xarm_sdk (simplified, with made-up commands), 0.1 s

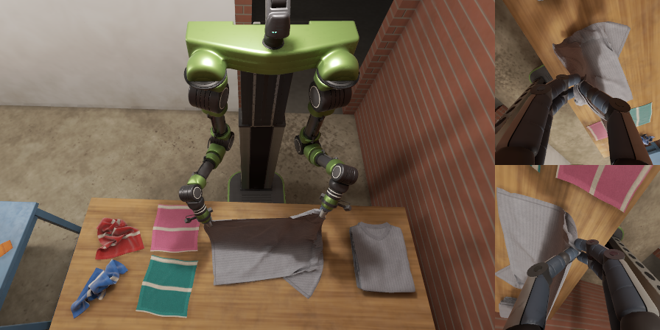R 406 -274 1032, -4 7 -100, -89 -46 0, 0, tips 0 -7 146, 12 4 147, -12 5 148. L 412 251 1169, 10 0 -99, 85 -52 9, 0, tips 0 9 146, 12 -4 147, -12 -4 147. Base. Camera 752 -91 2293, -46 1 -89, 1 100 0
right.set_servo_cartesian([406.0, -273.8, 1031.8, 179.9, 4.6, -62.8])
right.set_gripper_position(0)
right.move_thumb(0.0, -6.9, 146.2)
right.move_index(11.5, 3.7, 147.1)
right.move_middle(-11.5, 5.3, 148.0)
left.set_servo_cartesian([412.0, 251.4, 1168.9, 174.9, -2.8, 58.6])
left.set_gripper_position(0)
left.move_thumb(0.0, 9.3, 145.8)
left.move_index(11.5, -4.0, 147.2)
left.move_middle(-11.5, -4.4, 147.4)
base.move(0.0, 0.0, 0.0)

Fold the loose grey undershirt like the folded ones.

right.set_servo_cartesian([438.9, -274.1, 1065.8, 184.4, 2.6, -63.7])
right.move_thumb(0.0, 21.8, 128.3)
right.move_index(11.5, -18.8, 134.7)
right.move_middle(-11.5, -20.1, 134.0)
left.set_servo_cartesian([442.4, 251.6, 1203.5, 169.2, -5.9, 60.0])
left.move_thumb(0.0, -20.1, 128.1)
left.move_index(11.5, 18.5, 134.6)
left.move_middle(-11.5, 18.8, 133.8)
base.move(0.0, 0.1, 0.0)
